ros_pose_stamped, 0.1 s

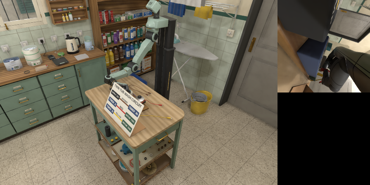R 602 417 67, 13 93 -35, -99 16 5, 0, tips 14 44 127, 25 65 132, 9 54 76, -14 52 68. Base. Camera 1125 1675 1077, -38 -72 -58, -88 47 -1
pose: {position: {x: 0.6021, y: 0.4171, z: 0.0669}, orientation: {x: -0.524, y: 0.635, z: 0.385, w: 0.417}}
gripper: {position: 0.0000}
thumb: {thumb_x: 0.0139, thumb_y: 0.0442, thumb_z: 0.1274}
index: {index_x: 0.0247, index_y: 0.0652, index_z: 0.1315}
middle: {middle_x: 0.0085, middle_y: 0.0537, middle_z: 0.0756}
ring: {ring_x: -0.0135, ring_y: 0.0520, ring_z: 0.0675}
base: {forward: 0.0000, left: 0.0000, turn_left: 0.000}

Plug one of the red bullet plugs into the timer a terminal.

pose: {position: {x: 0.6012, y: 0.4175, z: 0.0657}, orientation: {x: -0.524, y: 0.636, z: 0.386, w: 0.416}}
gripper: {position: 0.0005}
thumb: {thumb_x: 0.0258, thumb_y: 0.0668, thumb_z: 0.1149}
index: {index_x: 0.0303, index_y: 0.0429, index_z: 0.1155}
middle: {middle_x: 0.0085, middle_y: 0.0537, middle_z: 0.0757}
ring: {ring_x: -0.0135, ring_y: 0.0520, ring_z: 0.0676}
base: {forward: 0.0001, left: 0.0000, turn_left: 0.000}
